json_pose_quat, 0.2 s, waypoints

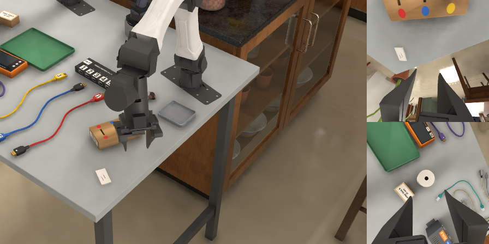R 351 -333 926, 33 30 -90, 94 -13 30, 75. L 399 457 877, 16 28 -95, -87 50 1, 51. Camera 1087 1281 1912, -54 -52 -66, -73 68 5
{"right": {"position": [0.351, -0.333, 0.926], "rotation": [0.002, 0.718, 0.658, 0.227], "gripper": 0.075}, "left": {"position": [0.399, 0.457, 0.877], "rotation": [0.141, -0.493, 0.854, 0.084], "gripper": 0.051}}

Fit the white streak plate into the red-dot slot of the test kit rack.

{"left": {"position": [0.440, 0.451, 0.865], "rotation": [0.153, -0.513, 0.840, 0.096], "gripper": 0.047}}
